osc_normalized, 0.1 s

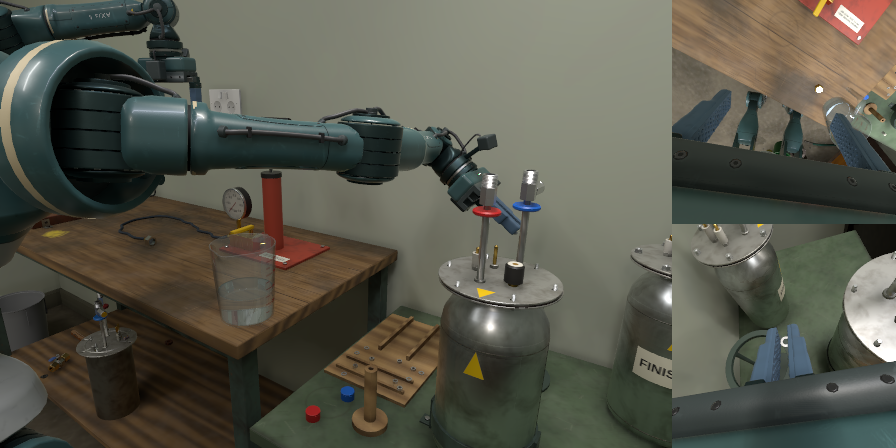R 499 -668 1001, -24 -75 -61, -95 30 1, 10. L 484 27 1175, 0 0 -100, 0 -100 0, 110. Base. Camera -317 -609 1231, 91 31 -29, 32 -95 0

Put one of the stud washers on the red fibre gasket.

[-0.098, -0.030, 0.014, 0.001, -0.014, -0.113, 1.00, 0.000, 0.000, 0.000, 0.000, 0.000, 0.000, -1.00, 0.000, 0.000, 0.000]
